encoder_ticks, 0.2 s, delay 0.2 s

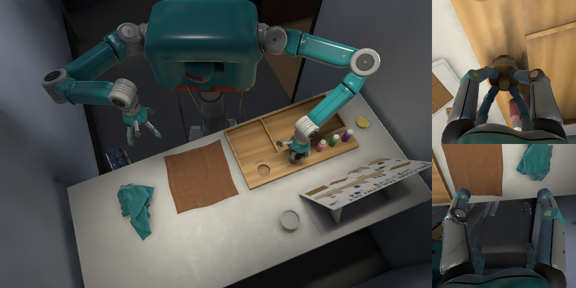R joints 80 59 -51 119 -76 105 14, 372 -201 360, 1 1 -100, -43 -90 -1, 126, tips 0 -73 123, 72 0 123, 0 72 123, -72 0 123. L joints 52 87 -83 122 -107 58 -73, 326 398 88, 3 -1 -100, -57 -82 -1, 30, tips 0 22 123, 21 0 123, 0 -22 123, -21 0 123. Torso joints 541. Base. Camera 908 165 1355, -43 -8 -90, -6 100 -6
2963,2720,1472,3400,1178,3241,2207,126,0,-73,123,72,0,123,0,72,123,-72,0,123,2645,3035,1101,3441,828,2708,1221,30,0,22,123,21,0,123,0,-22,123,-21,0,123,541,0,0,2048

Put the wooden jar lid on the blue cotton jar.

2963,2720,1472,3399,1177,3241,2206,126,0,-73,123,72,0,123,0,72,123,-72,0,123,2668,3041,1116,3447,859,2733,1213,74,0,46,123,47,0,123,0,-46,123,-50,0,122,541,0,0,2048
